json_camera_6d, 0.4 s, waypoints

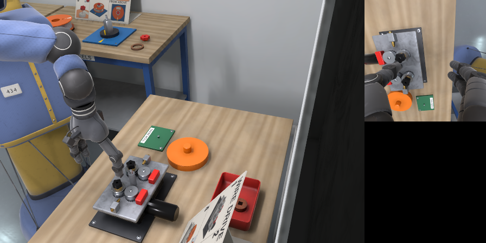R -237 117 954, 5 78 62, -85 -28 43, 117, tips 0 -70 177, 15 69 178, -15 70 178. Base. Camera 809, -6 -79 -61
{"arm": {"position": [-0.237, 0.117, 0.954], "rotation": [-0.516, 0.552, -0.655, -0.855, -0.283, 0.435], "gripper": 0.117, "thumb": [0.000, -0.070, 0.177], "index": [0.015, 0.069, 0.178], "middle": [-0.015, 0.070, 0.178]}, "base": [0.000, 0.000, 0.000]}

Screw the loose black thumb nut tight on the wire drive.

{"arm": {"position": [-0.222, 0.123, 0.925], "rotation": [-0.514, 0.552, -0.657, -0.856, -0.280, 0.434], "gripper": 0.118, "thumb": [0.000, -0.070, 0.177], "index": [0.015, 0.070, 0.178], "middle": [-0.015, 0.070, 0.178]}, "base": [0.000, 0.000, 0.000]}
